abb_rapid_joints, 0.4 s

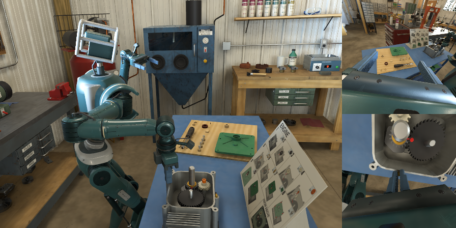R joints 84 141 -85 115 -86 89 -15, 83 -590 123, 0 -1 -100, -20 -98 1, 7. L joints 47 40 6 132 -81 82 -3, 366 146 390, 41 -88 -24, -91 -39 -12, 110. Torso joints 393. Base. Camera -262 -1282 682, 44 82 -37, 88 -48 -4
T_ROB_R: MoveAbsJ [84.2,141.3,-85.0,115.1,-85.8,88.8,-14.5], vmax, fine, tool0;
T_ROB_R: g_MoveTo 7.2;
T_ROB_L: MoveAbsJ [46.9,39.6,6.2,131.9,-80.9,82.3,-2.8], vmax, fine, tool0;
T_ROB_L: g_MoveTo 110.0;
Set_torso [392.7];
Set_base [0.0,0.0,0.0];

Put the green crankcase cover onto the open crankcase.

T_ROB_R: MoveAbsJ [83.9,141.3,-83.9,115.1,-85.2,89.5,-14.5], vmax, fine, tool0;
T_ROB_R: g_MoveTo 21.5;
Set_base [0.0,0.1,0.0];
